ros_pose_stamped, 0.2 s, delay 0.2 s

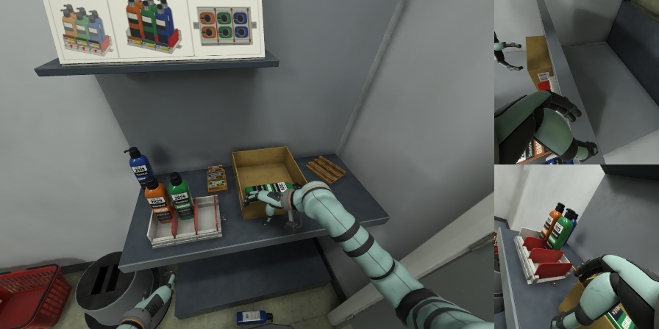R 436 -113 935, 5 39 -92, 80 53 27, 67, tips 12 -1 105, 18 79 105, 4 79 106. L 332 190 811, 67 36 -65, -49 87 -3, 45, tips 13 -10 104, 17 -68 106, 3 -68 105. Base. Head -11 38. Camera 113 -17 1434, 73 -15 -67, -19 -98 1
right_pose: {position: {x: 0.4360, y: -0.1132, z: 0.9347}, orientation: {x: -0.444, y: -0.873, z: -0.189, w: 0.069}}
right_gripper: {position: 0.0667}
right_thumb: {thumb_x: 0.0122, thumb_y: -0.0005, thumb_z: 0.1046}
right_index: {index_x: 0.0181, index_y: 0.0787, index_z: 0.1054}
right_middle: {middle_x: 0.0036, middle_y: 0.0789, middle_z: 0.1057}
left_pose: {position: {x: 0.3319, y: 0.1905, z: 0.8105}, orientation: {x: -0.237, y: 0.876, z: 0.094, w: 0.409}}
left_gripper: {position: 0.0452}
left_thumb: {thumb_x: 0.0128, thumb_y: -0.0103, thumb_z: 0.1043}
left_index: {index_x: 0.0174, index_y: -0.0676, index_z: 0.1056}
left_middle: {middle_x: 0.0032, middle_y: -0.0685, middle_z: 0.1050}
base: {forward: 0.0000, left: 0.0000, turn_left: 0.000}
head: {pan: -0.196, tilt: 0.660}

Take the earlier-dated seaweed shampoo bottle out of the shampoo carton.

right_pose: {position: {x: 0.5054, y: -0.1794, z: 0.9530}, orientation: {x: -0.587, y: -0.749, z: -0.239, w: 0.194}}
right_thumb: {thumb_x: 0.0123, thumb_y: -0.0004, thumb_z: 0.1046}
right_index: {index_x: 0.0180, index_y: 0.0787, index_z: 0.1053}
right_middle: {middle_x: 0.0037, middle_y: 0.0789, middle_z: 0.1056}
left_pose: {position: {x: 0.3320, y: 0.1906, z: 0.8103}, orientation: {x: -0.237, y: 0.876, z: 0.094, w: 0.409}}
left_gripper: {position: 0.0449}
left_thumb: {thumb_x: 0.0129, thumb_y: -0.0104, thumb_z: 0.1043}
left_index: {index_x: 0.0173, index_y: -0.0679, index_z: 0.1056}
left_middle: {middle_x: 0.0033, middle_y: -0.0682, middle_z: 0.1051}
base: {forward: 0.0000, left: -0.0001, turn_left: 0.000}
